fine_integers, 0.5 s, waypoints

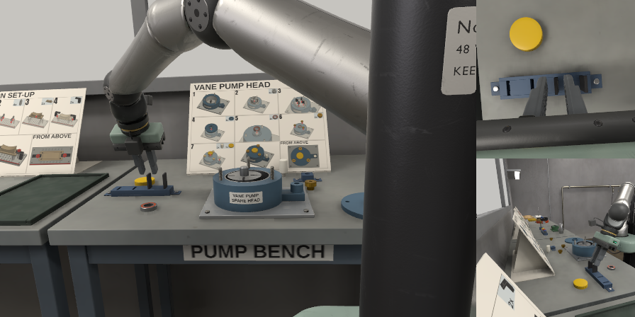R 570 520 66, 44 0 -90, 0 -100 0, 21. Camera -237 225 272, 97 9 -22, 8 -100 -4
57010,52033,6635,-30597,-58,-7033,2082

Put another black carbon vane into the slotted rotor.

57023,52042,6260,-30601,-62,-7026,0
